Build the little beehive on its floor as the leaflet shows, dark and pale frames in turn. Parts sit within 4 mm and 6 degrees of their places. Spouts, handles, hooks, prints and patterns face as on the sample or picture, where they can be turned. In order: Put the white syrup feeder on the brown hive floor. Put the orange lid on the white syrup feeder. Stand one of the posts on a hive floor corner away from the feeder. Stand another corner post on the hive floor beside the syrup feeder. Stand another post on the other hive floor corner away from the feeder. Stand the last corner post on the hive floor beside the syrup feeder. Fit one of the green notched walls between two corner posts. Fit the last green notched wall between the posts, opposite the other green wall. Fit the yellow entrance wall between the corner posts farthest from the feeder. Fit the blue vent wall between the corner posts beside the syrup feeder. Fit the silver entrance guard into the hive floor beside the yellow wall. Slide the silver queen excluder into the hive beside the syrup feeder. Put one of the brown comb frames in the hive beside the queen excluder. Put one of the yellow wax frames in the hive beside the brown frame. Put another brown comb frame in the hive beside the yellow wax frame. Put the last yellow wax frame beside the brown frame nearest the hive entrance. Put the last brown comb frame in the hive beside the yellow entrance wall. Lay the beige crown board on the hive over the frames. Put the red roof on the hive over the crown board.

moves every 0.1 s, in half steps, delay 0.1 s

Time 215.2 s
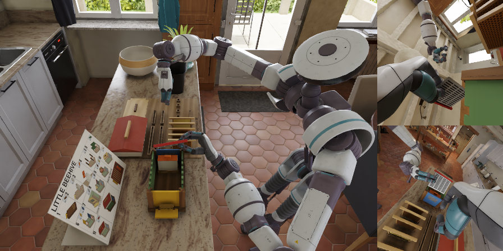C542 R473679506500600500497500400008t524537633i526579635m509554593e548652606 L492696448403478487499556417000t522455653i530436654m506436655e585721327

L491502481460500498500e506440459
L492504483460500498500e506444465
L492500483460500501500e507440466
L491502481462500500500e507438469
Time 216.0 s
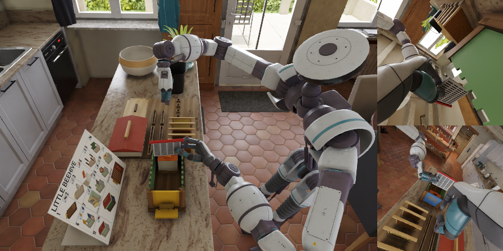C542 R473679506500600500497500400008t524537633i526579635m509554593e548652606 L488697441403474499499509400000t522455653i530437653m506436655e588698313

hold
hold
hold
R502498490
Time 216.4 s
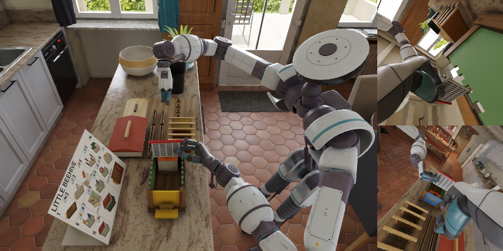C542 R473679506500600500497500400008t524537633i526579635m509554593e548652606 L488697440403475499499507400000t522455653i529437653m506436655e589696312

R501498477
R499496455
R498496433501500499500
R498494412501498499500
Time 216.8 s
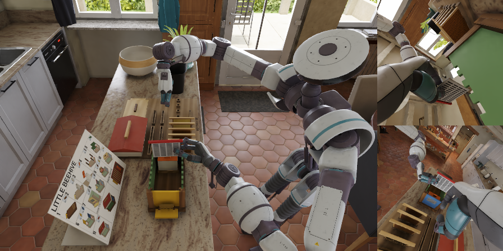C542 R473678499500600500497500400008t524537633i526579635m509554593e546652604 L488697440403475499499507400000t522455653i529437653m506436655e589696312

R498492398501498499500e447484443
R500492391501498499500e446478436
R502490390503498500500e448478431
R500488391503496500500e449480427
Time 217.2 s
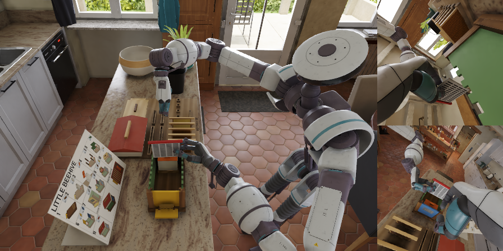C542 R473677479502600502498502400008t524537633i526579635m509554593e535649592 L488697440403475499499507400000t522455653i529437653m506436655e589696312

R501494392e451484423
R500498391501498499500e454488423
R499494392500498500500e456484420
R500502400501498499500e461488422
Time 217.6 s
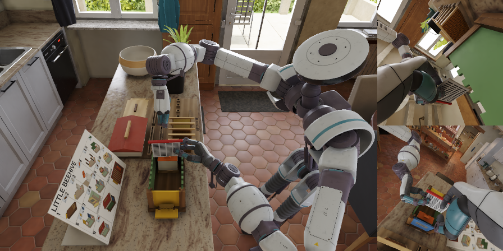C542 R473675457502600504500504400008t524537633i526579635m509554593e525645576 L488697440403475499499507400000t522455653i529437653m506436655e589696312

R501502409e469492431
R501508431e477496445 L500498500
R502518452e486504467
R501518475
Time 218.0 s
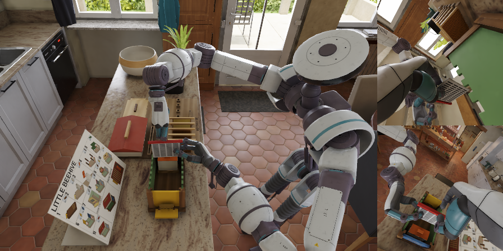C542 R474677439503600505501505400008t524537633i526579635m509554593e518643560 L488697440403475499499507400000t522455653i529437653m506436655e589696312

R500516492
R500512500
hold
hold
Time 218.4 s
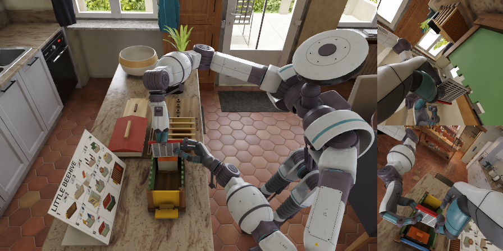C542 R474679437503600505501505400008t524537633i526579635m509554593e517644559 L488697440403475499499507400000t522455653i529437653m506436655e589696312

hold
R500510500500498500500
R499520501501498501500t500503500i500498500
R500526503t500506500i501495500
R500522503
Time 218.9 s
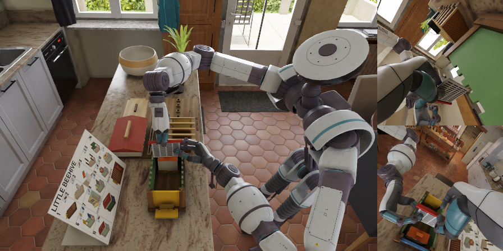C542 R473682438502600505502505400006t524539633i526578635m509554593e517646560 L488697440403475499499507400000t522455653i529437653m506436655e589696312

R500514500i501495500
R500508500t500502500i500495500
Rt500502500i500495500
Rt500503500i501495500
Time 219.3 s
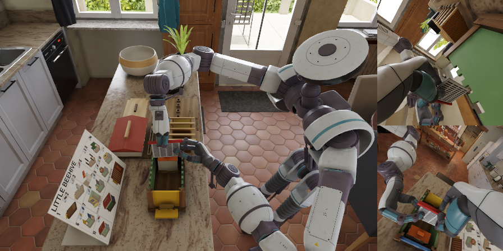C542 R474685438502600505502505400000t524543633i527572635m509554593e517647560 L488697440403475499499507400000t522455653i529437653m506436655e589696312

Rt500500499i500499499
Rt500502498i500498498m500500498
Rt501504497i501496497m500499496 Lt499493498i500505498
Rt501505498 Lt500498499i500502499m500501499
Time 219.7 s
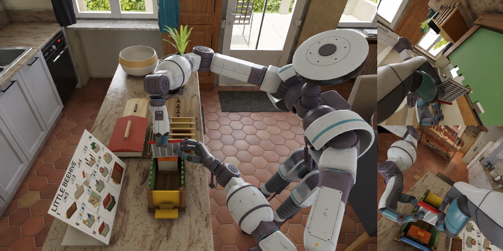C542 R474685438502600505502505400000t524543633i527570635m509554592e517647560 L488697440403475499499507400000t522455653i529437653m506436655e589696312

Rt501506498i501494498m500500496 Lt500501500i500499500m500499500
Rm500500496
Rm500500496 Li500499500m500499500
Rm500500496 Lt500501500i500499500m500499500
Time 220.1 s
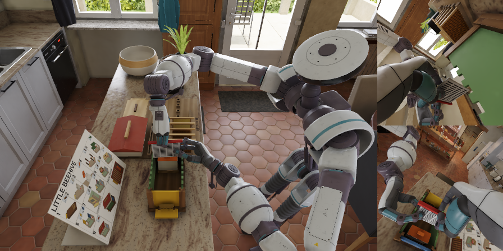C542 R474685438502600505502505400000t524543633i527570636m509554587e517647560 L488697440403475499499507400001t522457653i529435653m506434655e589696312

Lt500503500i500497500m500497500
Ri501495497m500500496 Lt500508500i500491501m500492500
Lt500510500i500487501m500486500
Rm500501497 Li500488501m500488500
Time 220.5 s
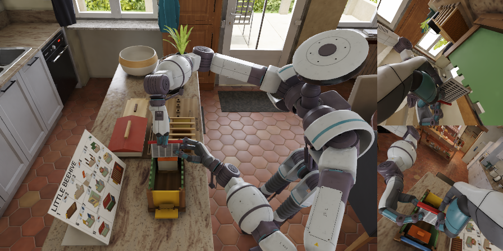C542 R474685438502600505502505400000t524543633i527570636m509554583e517647560 L488697440403475499499507400008t521460653i529431653m506431655e589696312

Lt500503501
Lt500499501
Rm500502498 L503500500t500498500
L508502500
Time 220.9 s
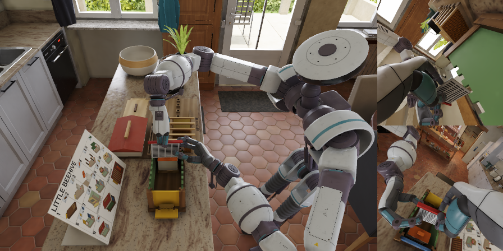C542 R474685438502600505502505400000t524543633i527570636m509555580e517647560 L488697440403475499499507400027t521467654i529420654m506419655e589696312

L517506501
L530508500
L540508499
L551512499e523502490
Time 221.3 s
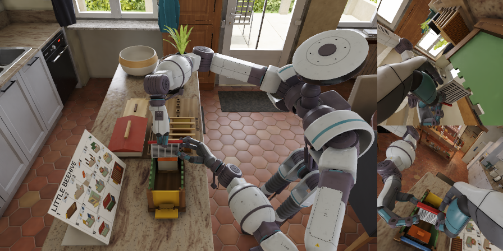C542 R473685438502600505502505400000t524543633i527570636m509556578e517647560 L491698440403475499499507400026t521465653i529420654m506419655e591697311

L560516497e529502487
L559516487
L551512472
L539508453
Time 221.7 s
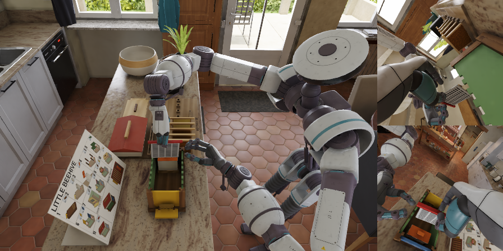C542 R474685438502600505502505400000t524543633i527570636m509556578e517647560 L503701438403475499499507400026t521465653i529419654m506419655e600697307

L531506436
R501504501 L523506416e591456457
R503508506499502501500 L518506399e599442457
R502514509496506501500 L512504389e603436462
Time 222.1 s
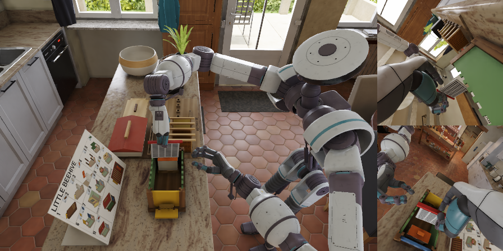C542 R474685438502600505501505400000t524543633i527570636m509556578e518648561 L510702424403475499499507400026t521465653i529419654m506419655e618689299

R502516511494508503500 L510504387e602436469
R502514511494506503500 L509502389
R502512509496504501500 L509502386
R501508504 L509502386
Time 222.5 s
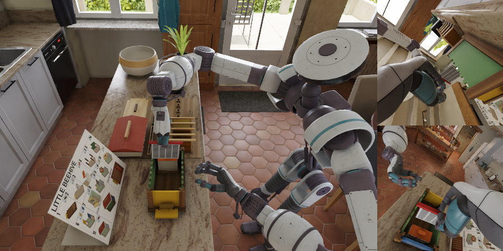C542 R474688440500600502497502400000t524543633i527570636m509556578e519649565 L512703404403475499499507400026t521465653i529419654m506419655e634679295

L509502386
L509502386
L509502389
L507502401
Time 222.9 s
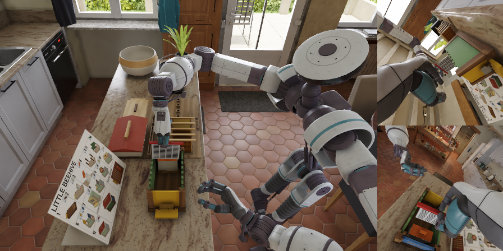C542 R474689440500600501496501400000t524543633i527570636m509556578e519650566 L514703381403475500499507400026t521465653i529419654m506419655e650668293

L506502418
L504500442
L501500463500498500500
L501500483
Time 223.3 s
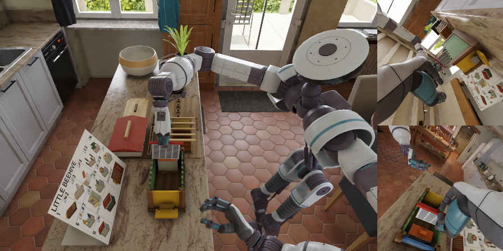C542 R474689440500600501496501400000t524543633i527570636m509556578e519650566 L516704363403475500498507400026t521465653i529419654m506419655e659661294

hold
hold
hold
R500500500500502497500
R499500499500504494500
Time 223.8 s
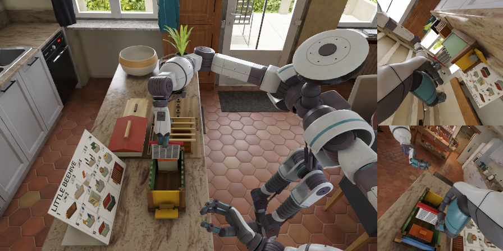C542 R474689440501600501496501400000t524543633i527570636m509556578e519650566 L516704362403475499499507400026t521465653i529419654m506419655e659661294

R499498499500504492500
R499500499502504493500
R500504500502502496500
R500512500e500498500
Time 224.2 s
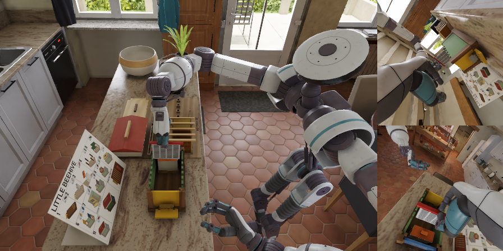C542 R474689440505600501494502400000t524543633i527570636m509556578e519650565 L516704362403475499499507400026t521465653i529419654m506419655e659661294

R500520500
R500530500
R500544500
R499556501
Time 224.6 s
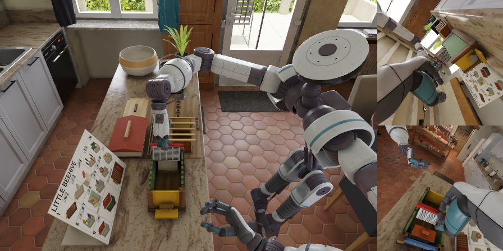C542 R474693440506600502494502400000t524543633i527570636m509556578e519651565 L516704362403475499499507400026t521465653i529419654m506419655e659661294

R500566500e500528503
R500568500e501528504
R501568501e501530504
R501564501e501530504
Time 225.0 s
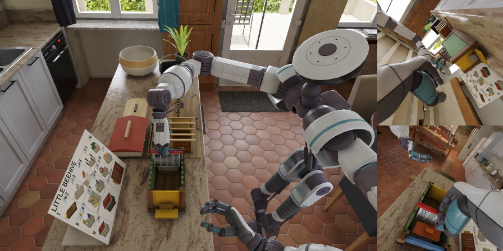C542 R474705440506600502494502400000t524543633i527570636m509556578e519657566 L516704362403475499499507400026t521465653i529419654m506419655e659661294

R500546500e500520503
R500528500e500512500
R500512500
hold
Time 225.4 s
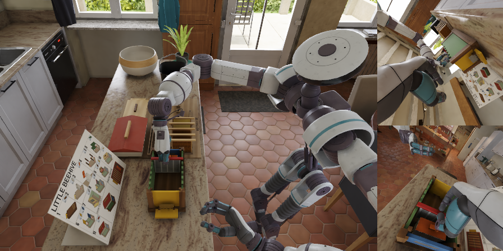C542 R474716440506600502494502400000t524543633i527570636m509556578e519662566 L516704362403475499499507400026t521465653i529419654m506419655e659661294

hold
hold
R500500500
R500502500
R500506500499502499500
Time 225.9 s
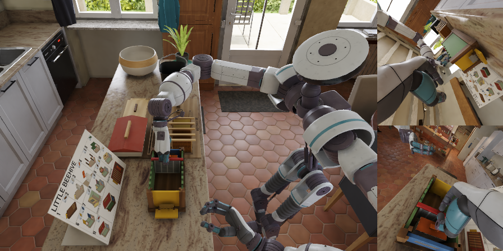C542 R474716440506600502494502400000t524543633i527570636m509556578e519662566 L516704362403475499499507400026t521465653i529419654m506419655e659661294

R500508500
R500508500
R500508500
R500510500
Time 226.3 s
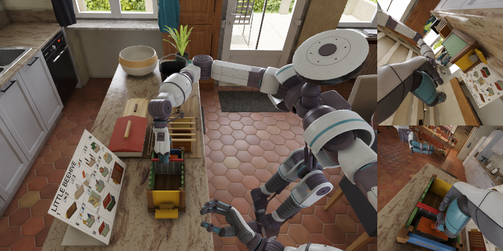C542 R474718440506600501493502400000t524543633i527570636m509556578e519663566 L516704362403475499499507400026t521465653i529419654m506419655e659661294

R500510500
R500508500
R500506500
hold
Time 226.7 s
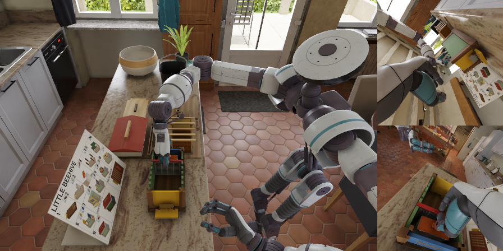C542 R474720440506600501493502400000t524543633i527570636m509556578e519664566 L516704362403475499499507400026t521465653i529419654m506419655e659661294

hold
R500498500t501505498i500496498
Rt500502499i500499499
Rt500499500i500501500
R500498500
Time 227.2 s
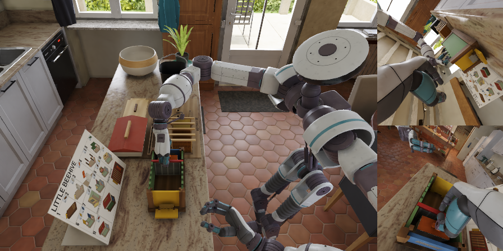C542 R474720440506600501493502400000t524543633i527570636m509556578e519664566 L516704362403475499499507400026t521465653i529419654m506419655e659661294

Rt500498500i500501500
R500496500t500497500i499505500m500499505
R500490500t500494500i499508500m500498509
R500484500t500496500m500498509
